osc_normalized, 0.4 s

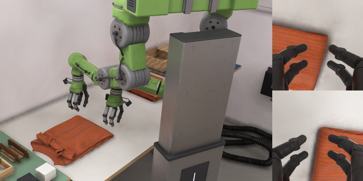R 334 140 878, -6 12 -99, -57 81 13, 40, tips 19 -28 146, 18 28 147, -18 28 147, -18 -28 147. L 501 263 904, -1 1 -100, 57 -82 -1, 40, tips 18 28 147, 18 -28 146, -18 -28 147, -18 28 146. Base. Camera -988 752 1776, 78 -44 -44, -46 -89 6

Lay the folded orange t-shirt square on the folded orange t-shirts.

[-0.027, 0.164, -0.076, -0.015, 0.021, -0.216, 0.37, 0.000, 0.000, 0.000, 0.000, 0.000, 0.000, 0.000, 0.000, 0.000, 0.000, 0.000, 0.000, 0.003, -0.055, -0.214, 0.039, 0.022, -0.230, 0.37, 0.000, 0.000, 0.000, 0.000, 0.000, 0.000, 0.000, 0.000, 0.000, 0.000, 0.000, 0.000, 0.000, 0.000, 0.000]
